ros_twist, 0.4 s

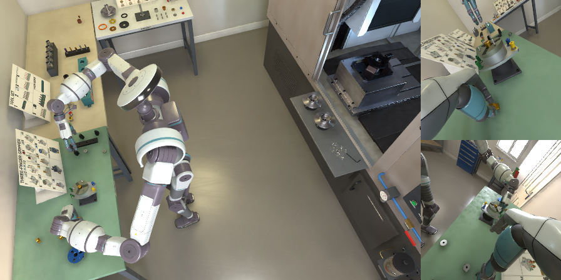R 543 -270 193, 0 0 -100, 8 100 0, 106, tips 21 -7 154, 30 117 157, 6 122 155. L 620 175 30, 1 0 -100, -17 99 -1, 0, tips 21 -45 154, 24 -72 155, 9 -54 93. Base. Camera -76 993 1805, -11 -52 -84, -96 28 -5

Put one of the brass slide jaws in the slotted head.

right_twist: {linear: {x: 0.000, y: 0.000, z: 0.000}, angular: {x: 0.00, y: 0.00, z: 0.00}}
right_gripper: {position: 0.106}
right_thumb: {thumb_x: 0.000, thumb_y: 0.000, thumb_z: 0.000}
right_index: {index_x: 0.000, index_y: 0.000, index_z: 0.000}
right_middle: {middle_x: 0.000, middle_y: 0.000, middle_z: 0.000}
left_twist: {linear: {x: 0.000, y: 0.000, z: 0.012}, angular: {x: 0.00, y: 0.00, z: 0.00}}
left_gripper: {position: 0.000}
left_thumb: {thumb_x: 0.001, thumb_y: -0.019, thumb_z: -0.007}
left_index: {index_x: 0.004, index_y: 0.019, index_z: -0.006}
left_middle: {middle_x: 0.000, middle_y: 0.001, middle_z: -0.014}
cmd_vel: {linear: {x: 0.000, y: 0.000}, angular: {z: 0.000}}
